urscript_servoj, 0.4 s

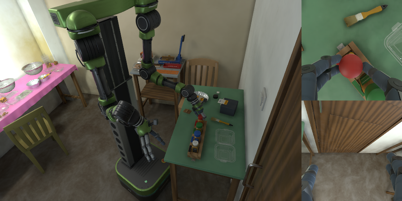R joints 20 0 129 37 -112 51, 524 -300 389, 69 -13 -72, 27 -87 41, 126, tips 0 -75 146, 12 74 147, -12 74 147. L joints 2 -15 101 6 -43 145, 449 267 117, 12 29 -95, 92 -40 0, 36, tips 0 26 146, 12 -27 147, -12 -27 146. Torso joints 804. Base. Camera 919 -687 1091, -57 56 -61, 76 64 -11
servoj([0.3483, 0.0035, 2.2523, 0.6440, -1.9617, 0.8955]) # right
rq_move(0) # right
set_thumb([0.000, -0.075, 0.146]) # right
set_index([0.012, 0.074, 0.147]) # right
set_middle([-0.012, 0.074, 0.147]) # right
servoj([0.0386, -0.2656, 1.7557, 0.0963, -0.7420, 2.5269]) # left
rq_move(182) # left
set_thumb([0.000, 0.026, 0.146]) # left
set_index([0.012, -0.027, 0.147]) # left
set_middle([-0.012, -0.027, 0.146]) # left
set_torso([0.804])
set_base([0.000, 0.000, 0.0000])

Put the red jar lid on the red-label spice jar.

servoj([0.3451, 0.0065, 2.2504, 0.6423, -1.9616, 0.8980]) # right
servoj([0.2953, -0.2344, 1.7232, 0.7159, -1.1912, 1.3979]) # left
rq_move(212) # left
set_thumb([0.000, 0.015, 0.143]) # left
set_index([0.012, -0.019, 0.144]) # left
set_middle([-0.012, -0.020, 0.145]) # left
set_base([0.000, 0.000, -0.0001])
